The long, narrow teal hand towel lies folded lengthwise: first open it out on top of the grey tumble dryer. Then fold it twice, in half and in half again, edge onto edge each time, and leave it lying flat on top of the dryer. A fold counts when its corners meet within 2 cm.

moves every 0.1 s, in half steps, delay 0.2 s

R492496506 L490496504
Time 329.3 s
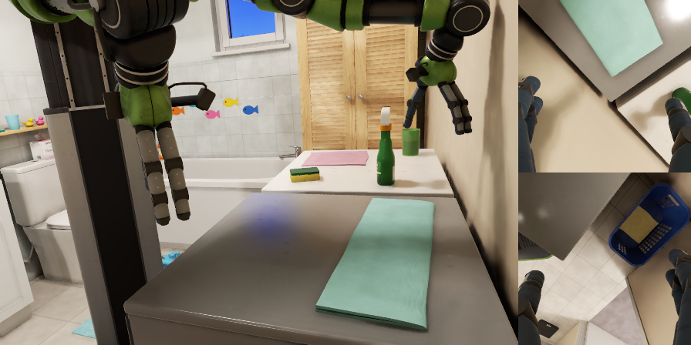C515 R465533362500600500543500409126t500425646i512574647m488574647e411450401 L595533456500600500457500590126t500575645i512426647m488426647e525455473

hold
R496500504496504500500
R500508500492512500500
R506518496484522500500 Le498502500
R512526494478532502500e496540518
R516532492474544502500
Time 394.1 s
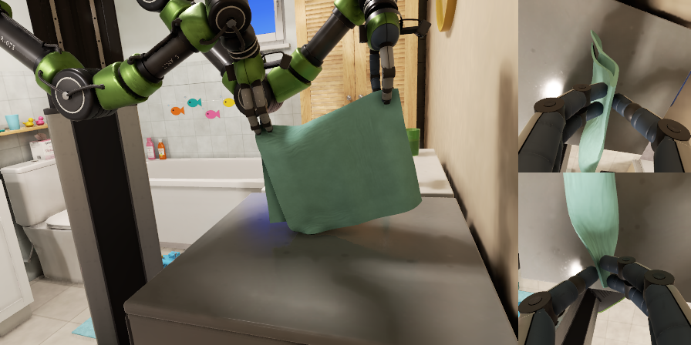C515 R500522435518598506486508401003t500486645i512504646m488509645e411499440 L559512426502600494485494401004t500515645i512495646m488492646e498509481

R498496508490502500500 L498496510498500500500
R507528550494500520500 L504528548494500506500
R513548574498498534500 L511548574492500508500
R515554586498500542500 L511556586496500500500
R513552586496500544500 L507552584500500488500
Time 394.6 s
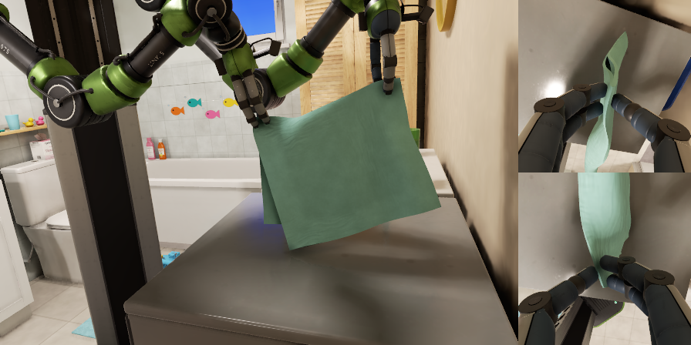C515 R499519433523597502486505401003t500486645i512504646m488509645e408502439 L558509424502600494485494401004t500515645i512495646m488492646e499506477

R507538570496500534500 L503540568500500490500
R503524550 L501526550496500498500
R498512528 L500512530496500504500
hold
hold
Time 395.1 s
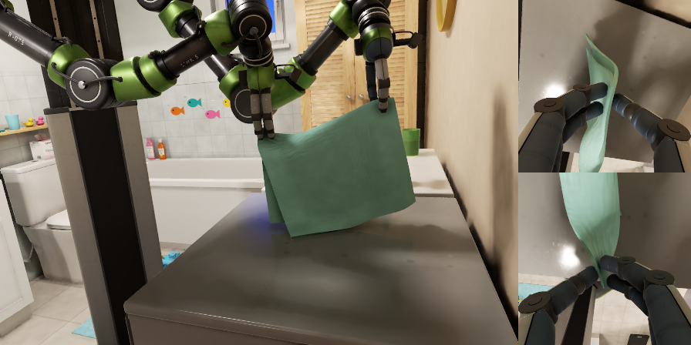C515 R501528447500600500485500401003t500486645i512504646m488509645e416495446 L560518438504600492485492401004t500515645i512495646m488492646e495513486

L498498502
hold
hold
hold
hold
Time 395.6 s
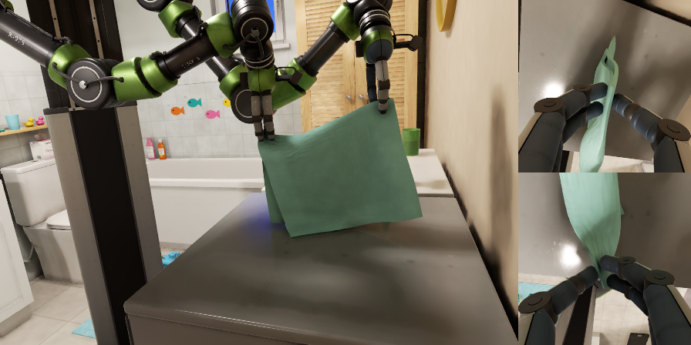C515 R501529447500600501485500401003t500486645i512504646m488509645e416495447 L561518439503600491485492402004t500515645i512495646m488492646e495513487

hold
hold
hold
hold
hold
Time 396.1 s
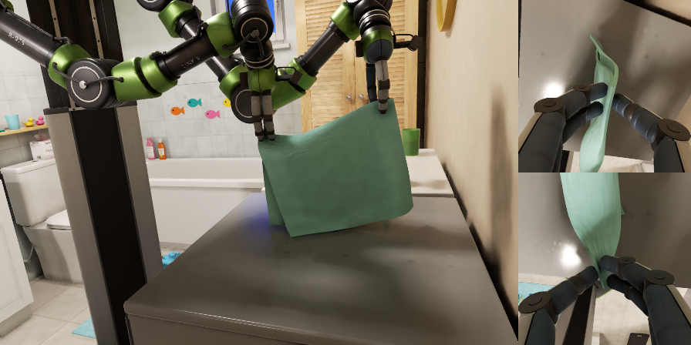C515 R501529447500600501485501401003t500486645i512504646m488509645e416495447 L561518439503600491485492402004t500515645i512495646m488492646e495513487

hold
hold
hold
hold
hold
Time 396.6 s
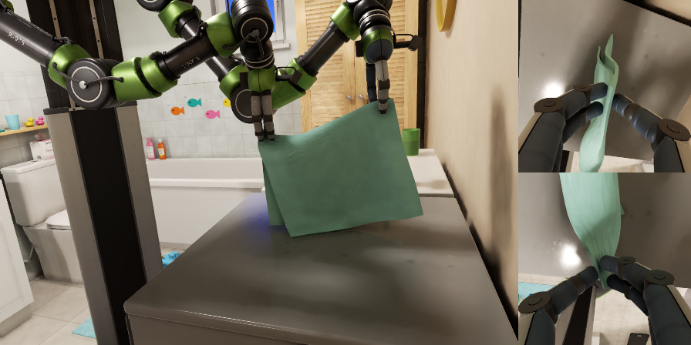C515 R501529448500600501485500401003t500486645i512504646m488509645e416495447 L561518439503600491485492402004t500515645i512495646m488492646e495513487

hold
hold
hold
hold
hold
